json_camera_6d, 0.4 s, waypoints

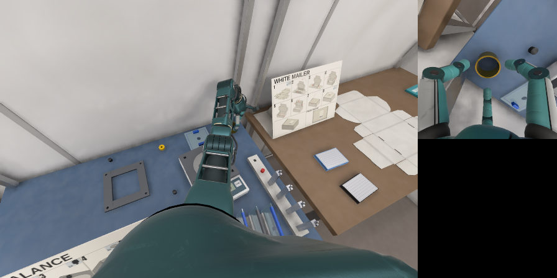R 125 -91 839, 0 59 80, -80 48 -36, 76, tips 0 -46 153, 40 23 153, -40 23 153. Base. Camera 687, 0 -59 -81
{"arm": {"position": [0.125, -0.091, 0.839], "rotation": [0.603, 0.642, -0.473, -0.798, 0.484, -0.359], "gripper": 0.076, "thumb": [0.000, -0.046, 0.153], "index": [0.040, 0.023, 0.153], "middle": [-0.040, 0.023, 0.153]}, "base": [0.000, 0.000, 0.000]}

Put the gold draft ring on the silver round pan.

{"arm": {"position": [0.126, -0.071, 0.864], "rotation": [0.611, 0.640, -0.466, -0.791, 0.493, -0.362], "gripper": 0.076, "thumb": [0.000, -0.047, 0.153], "index": [0.040, 0.023, 0.153], "middle": [-0.040, 0.023, 0.153]}, "base": [0.000, 0.000, 0.000]}
